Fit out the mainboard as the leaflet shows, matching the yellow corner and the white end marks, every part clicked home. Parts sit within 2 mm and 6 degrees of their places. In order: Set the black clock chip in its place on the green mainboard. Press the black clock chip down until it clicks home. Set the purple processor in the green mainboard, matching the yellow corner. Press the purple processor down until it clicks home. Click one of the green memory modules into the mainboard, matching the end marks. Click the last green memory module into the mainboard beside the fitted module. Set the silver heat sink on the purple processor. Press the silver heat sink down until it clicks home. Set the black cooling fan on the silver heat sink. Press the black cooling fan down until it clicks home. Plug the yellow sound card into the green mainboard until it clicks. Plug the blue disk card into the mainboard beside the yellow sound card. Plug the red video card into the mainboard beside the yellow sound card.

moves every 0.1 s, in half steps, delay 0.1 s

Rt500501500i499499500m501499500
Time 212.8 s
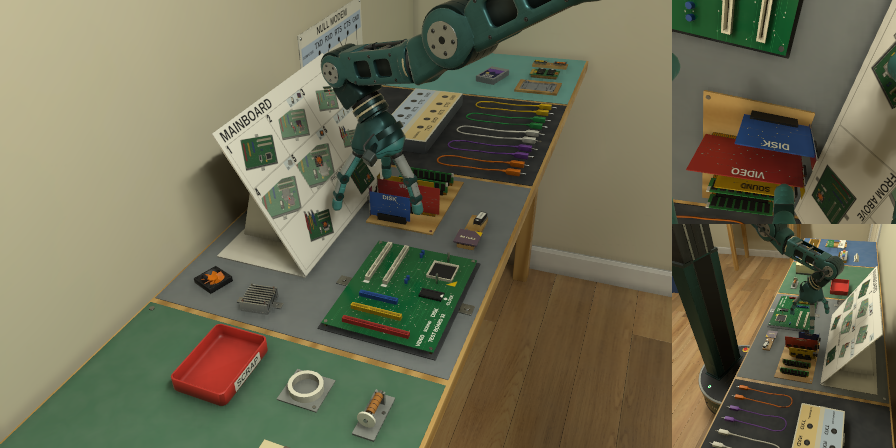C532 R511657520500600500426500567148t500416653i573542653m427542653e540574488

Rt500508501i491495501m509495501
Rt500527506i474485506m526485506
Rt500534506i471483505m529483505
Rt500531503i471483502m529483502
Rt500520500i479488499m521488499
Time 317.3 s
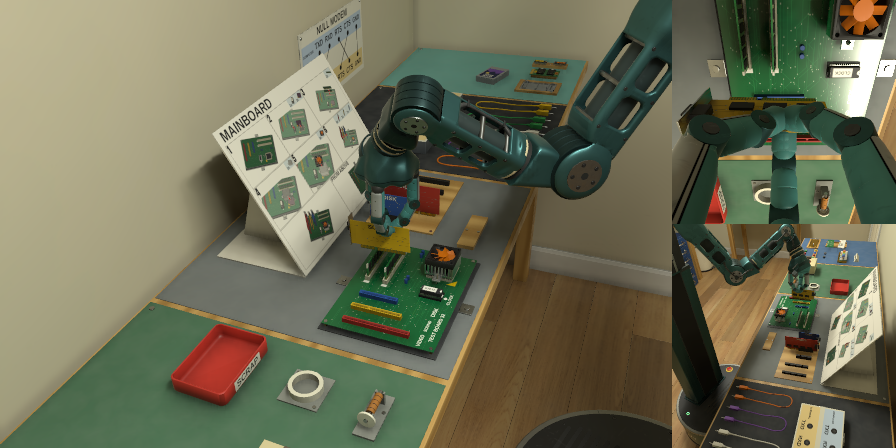C532 R511650476500600500556500417000t500495651i505503651m493504651e580621471

R483556432
R490546463
R497526487
hold
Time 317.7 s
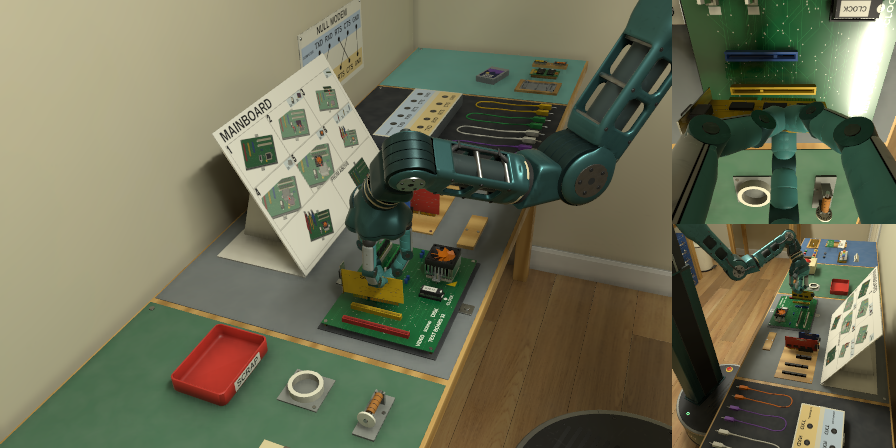C532 R507661461501600500556500417000t500495651i505503651m493504650e578619465

hold
hold
R502504500505500503500
R504510499510500509500
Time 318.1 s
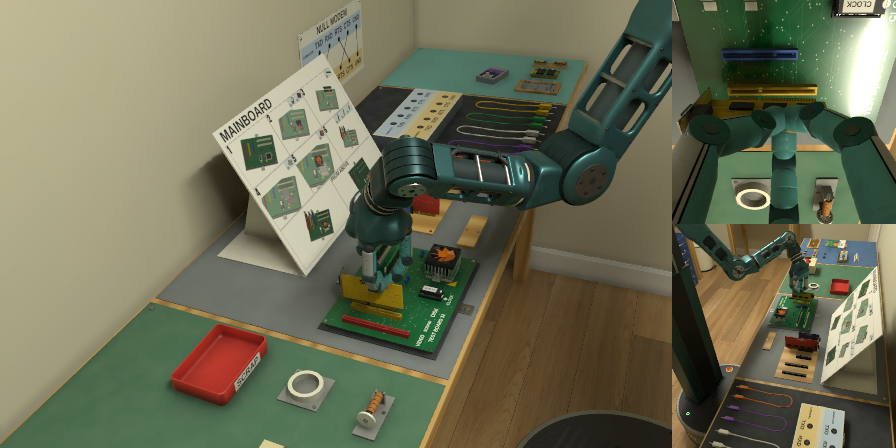C532 R507662461500600500556500417000t500495651i505503651m493504650e579619465

R506512499
R504512501503500503500
R500512502
R500514500
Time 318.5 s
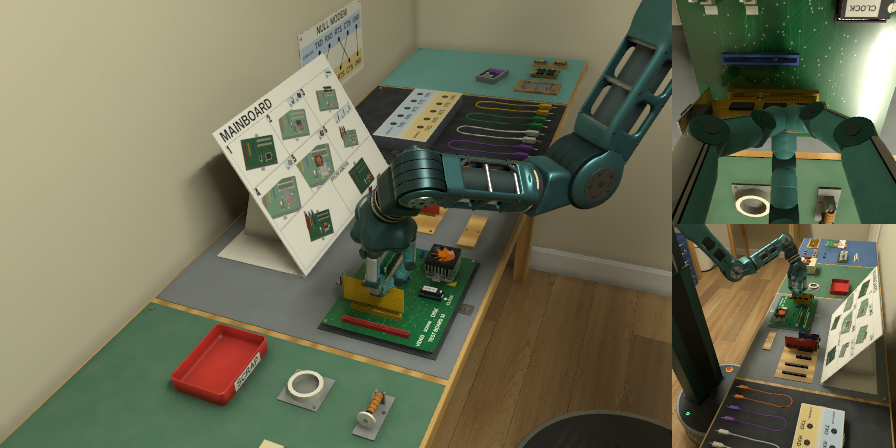C532 R508665461497600505556506417000t500495651i505503651m493504650e581620465

R500508500
hold
hold
R500512500
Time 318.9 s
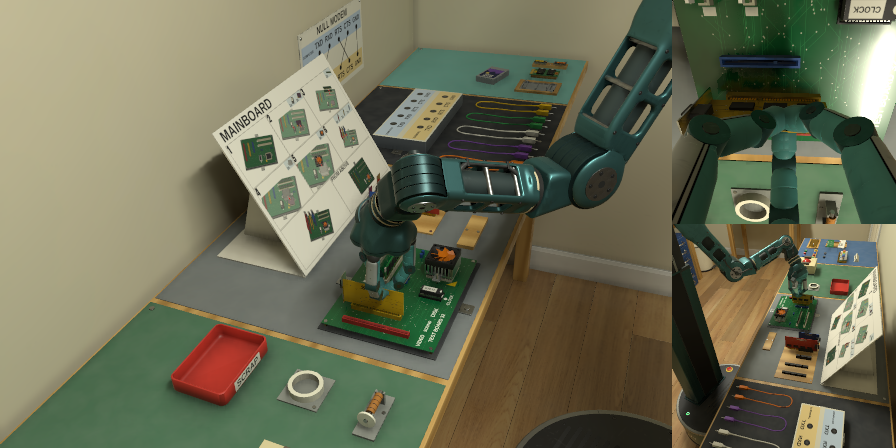C532 R508666461496600505556506417000t500495651i505503651m493504650e581621465

R500520500
R502526500t500537467
R502530500i459476447
R500532500m542476450
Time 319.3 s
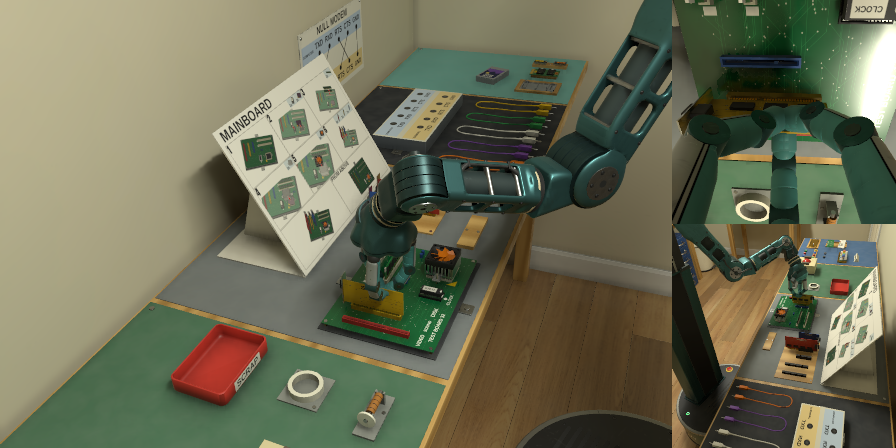C532 R508666461495600505556507417000t500495651i505503651m493504650e581620465

hold
R500522500
R500508500
R500502500
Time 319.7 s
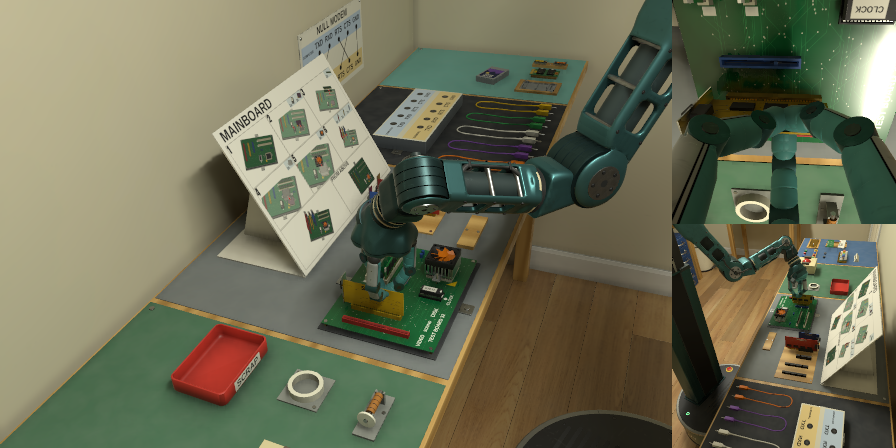C532 R508666461495600505556507417000t500495650i505503651m493504650e581620465

R500496500
hold
R500496500
hold
hold
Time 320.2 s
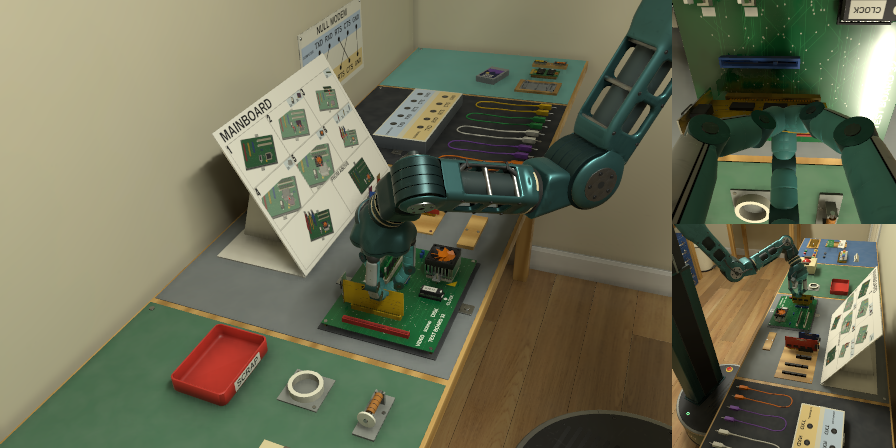C532 R508666461497600505556506417000t500495650i505503651m493504650e581621465

Rt500534471i461478453m540477456
Rt500519486i476486477m526485479
Rt500498499i499499497m503498498
Rt500490502i508505501m494503502
Rm494504502
Rt500492502i507504502m494503502
Rt500497501m497502501
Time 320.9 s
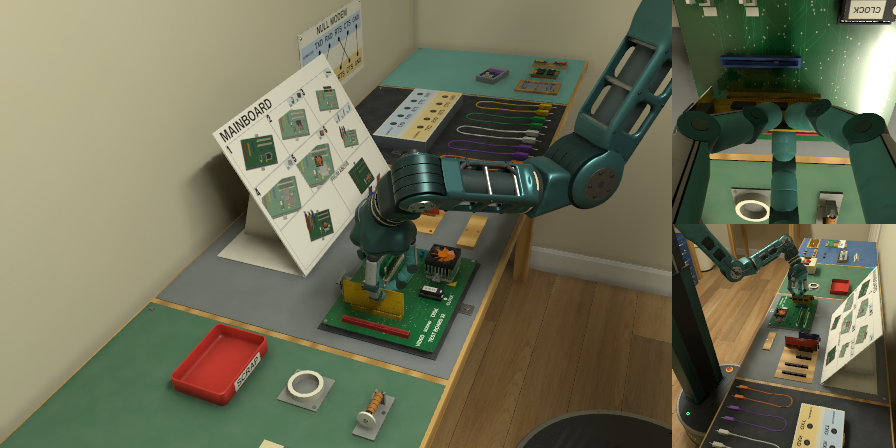C532 R508665461496600505556506417009t500487652i510506651m489507652e581620465

Rm499500500
Rt500501500i500500501
Ri499500500
Rm501500500
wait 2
R503474507t500494500i505503500m496503500
